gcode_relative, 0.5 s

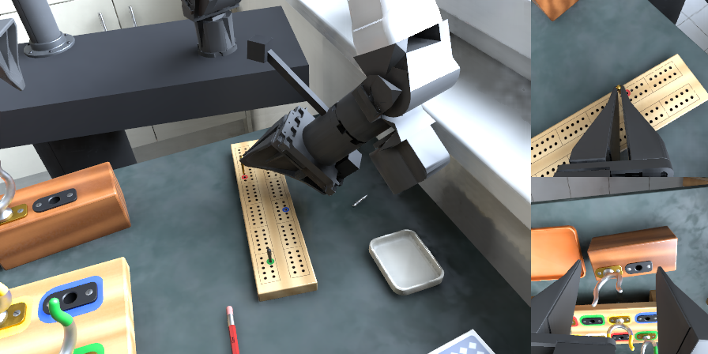R 267 31 192, 5 2 -100, 1 100 2, 75. L 310 319 58, -27 -65 -71, -91 41 -3, 4. Camera 755 307 425, -74 5 -67, 15 99 -9

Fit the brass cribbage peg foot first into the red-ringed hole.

T2 G91 G1 X-0.1 Y1.3 Z-3.8 A0.2 B0.5 C-0.4 S0.0
